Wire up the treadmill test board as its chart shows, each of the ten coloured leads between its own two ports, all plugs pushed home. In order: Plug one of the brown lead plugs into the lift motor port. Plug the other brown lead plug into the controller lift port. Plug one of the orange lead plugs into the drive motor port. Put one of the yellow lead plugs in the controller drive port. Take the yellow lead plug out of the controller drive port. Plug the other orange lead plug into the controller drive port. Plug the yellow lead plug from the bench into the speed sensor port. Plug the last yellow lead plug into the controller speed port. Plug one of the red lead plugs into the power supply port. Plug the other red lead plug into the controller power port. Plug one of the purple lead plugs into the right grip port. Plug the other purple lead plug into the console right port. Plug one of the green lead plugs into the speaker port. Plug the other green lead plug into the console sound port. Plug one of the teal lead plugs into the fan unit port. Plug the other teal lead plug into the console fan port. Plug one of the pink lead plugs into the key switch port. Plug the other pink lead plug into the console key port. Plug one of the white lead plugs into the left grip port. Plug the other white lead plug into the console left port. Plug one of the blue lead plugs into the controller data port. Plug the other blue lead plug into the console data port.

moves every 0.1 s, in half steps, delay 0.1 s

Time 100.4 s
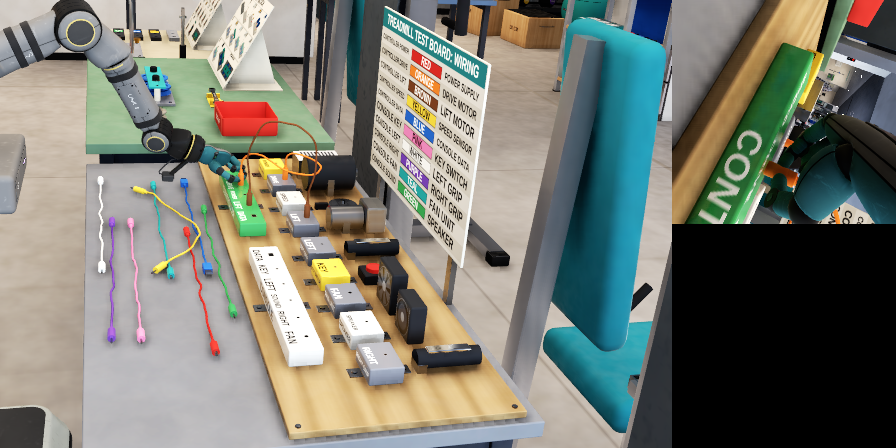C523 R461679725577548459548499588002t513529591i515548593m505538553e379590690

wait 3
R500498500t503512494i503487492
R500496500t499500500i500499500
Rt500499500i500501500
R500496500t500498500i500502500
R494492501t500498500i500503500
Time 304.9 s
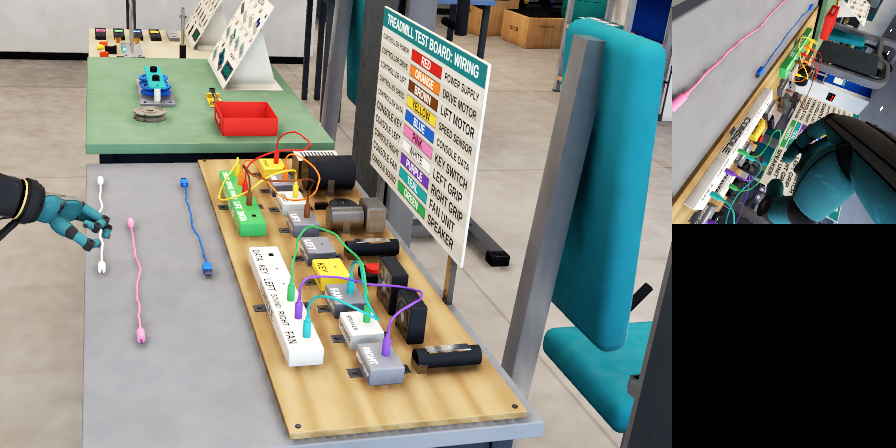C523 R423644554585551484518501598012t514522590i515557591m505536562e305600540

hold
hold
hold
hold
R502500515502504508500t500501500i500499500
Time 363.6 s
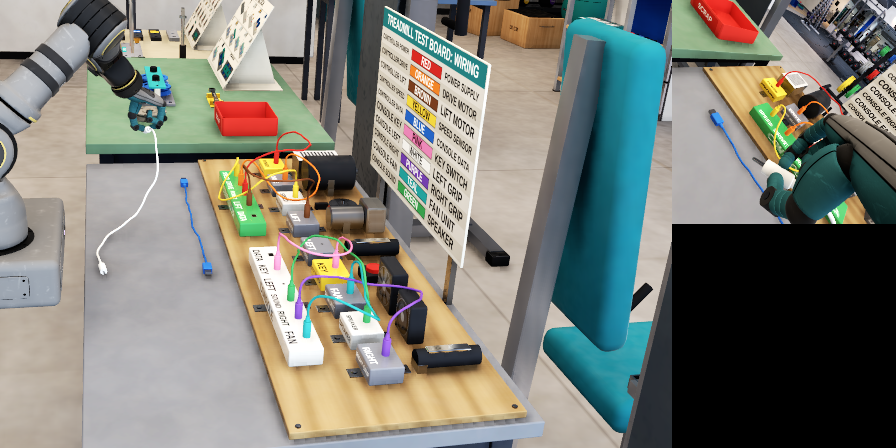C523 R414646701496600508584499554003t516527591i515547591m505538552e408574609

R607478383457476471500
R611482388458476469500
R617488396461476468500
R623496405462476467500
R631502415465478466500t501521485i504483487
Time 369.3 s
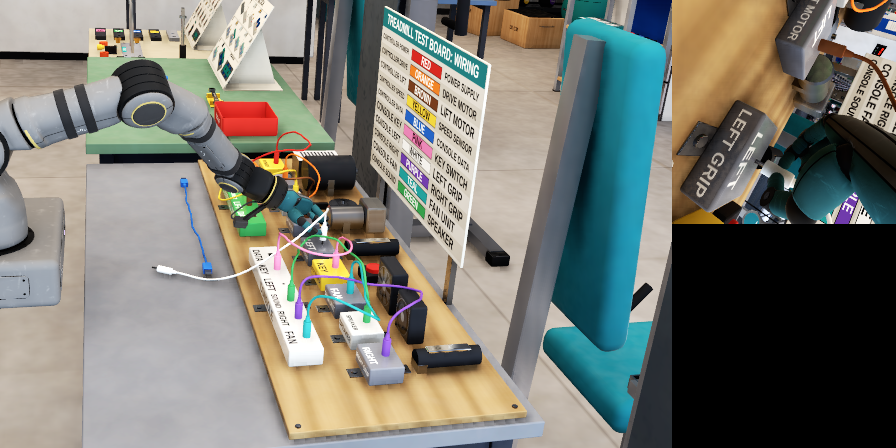C523 R508676649573551455547510587003t516527591i515548592m505538553e430598595

R497516498
R497522498
R497522498
R497526498
R497524498
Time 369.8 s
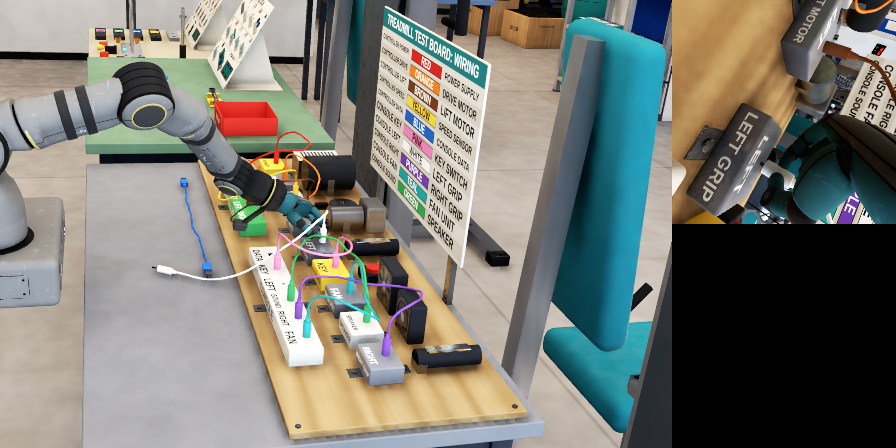C523 R508677649573551454548510587003t516528591i515548592m505538553e430599596

hold
R499508497
R498502499e502502489
R498498499e502500494
hold
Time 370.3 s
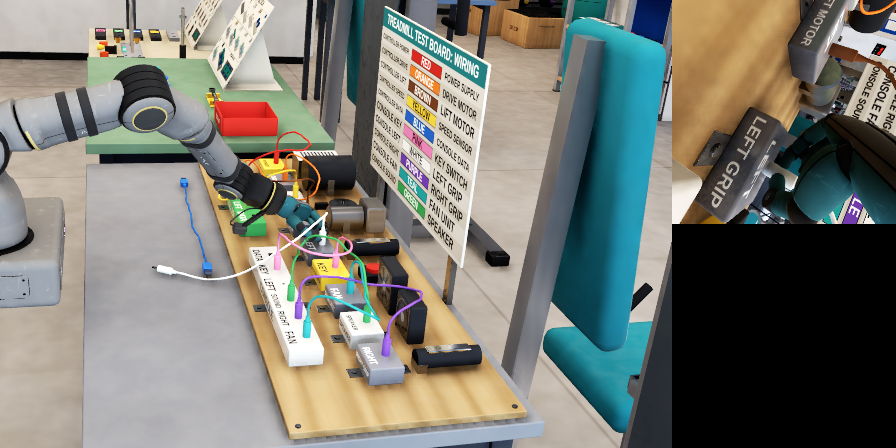C523 R508679649573551455548510587003t515528591i515548592m505538553e430600596

hold
hold
R498496499t502512493i502489493
R498494499t499500500i500499500
Rt499499500i499501500
R498496499t499498500i498502500
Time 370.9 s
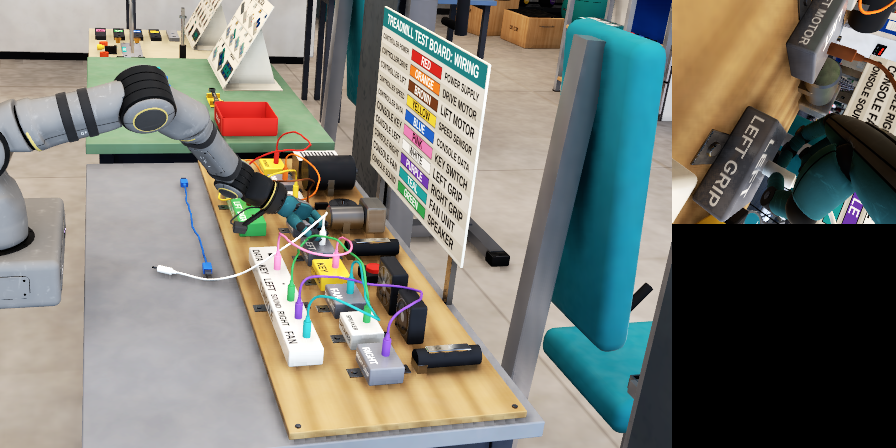C523 R508678649573551455547510587003t516528591i518548592m505538553e430600595

R494492501t500497500i499503500
R489484507t500497500i499503500
R479460511t500494500i499507499m500499504
R472432511t500496499m500500505
R461400506t500498499m500500505e471422482
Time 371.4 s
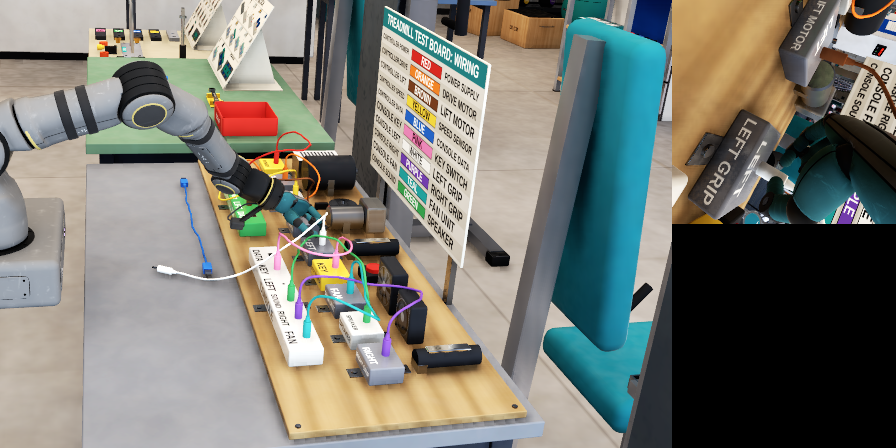C523 R506676650573551455547510588009t515523591i515552592m506538553e430597595

R450378497m500500505e460406473
R429374489
R414382483m500499503
R416408483m500499502
R431434485
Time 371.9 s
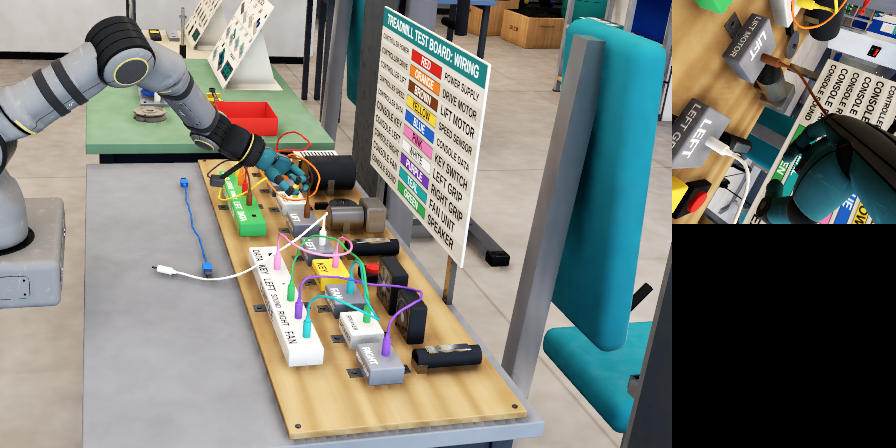C523 R496655650573551455547510588013t515521590i514557591m505538560e421578590

R459464491
hold
hold
R501498498
hold
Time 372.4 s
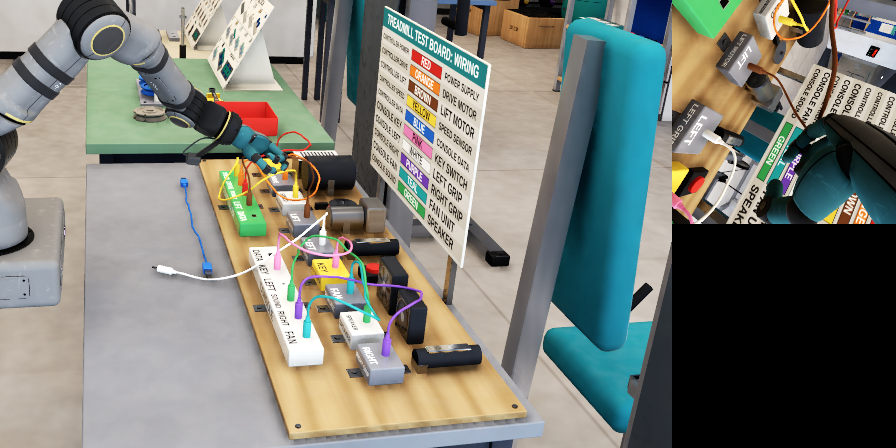C523 R485645648573551455547510588012t515522590i514557591m506537562e413570588

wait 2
R491498492508500503500t500501500i500499500
R479496484519498507500t500502499i500498499
R469494478535496515500t500501500i500499500e473470452
R465494473549492524500t500503499i501497499e467468437
R475498472557488533500t500500501i500500501e469476421
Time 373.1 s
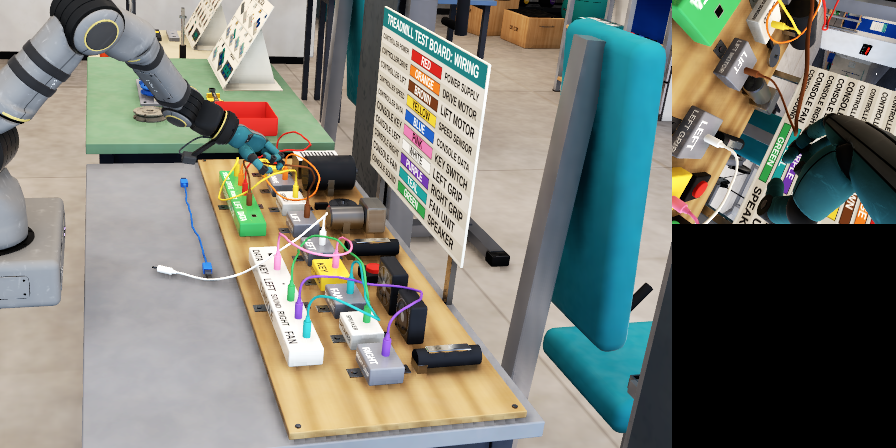C523 R483644647572555458547506588011t515523590i514556591m506537562e411567585

R484506469559482544500e481492410
R487516461555478556500e492508403
R478528453548476563500
R455542443537478568500
R430554439529480570500
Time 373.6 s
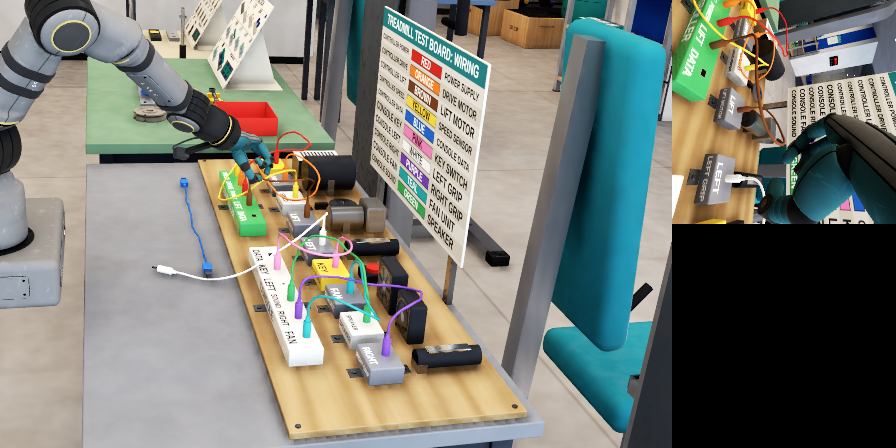C523 R477647641550586495538483591010t515523591i515555592m506537562e407565567

R408564440522482573500
R393570445518484577500
R395568453515486581500
R406566462514488582500
R427562470514490582500
